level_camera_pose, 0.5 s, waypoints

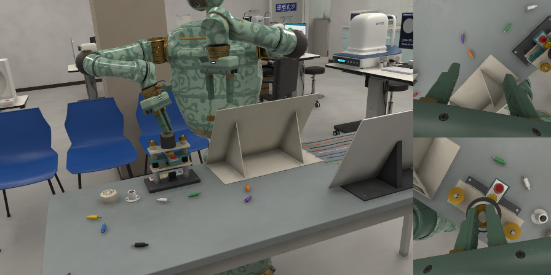R -163 392 1197, 31 94 -15, -42 0 -91, 13. L 23 260 1067, -1 100 0, -75 -1 66, 62. Base. Camera 603, -2 34 94, 100 7 0
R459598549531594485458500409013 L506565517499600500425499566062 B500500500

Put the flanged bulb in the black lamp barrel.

R459598549532594486458500409025 L506565517499600500426499567062 B500500499
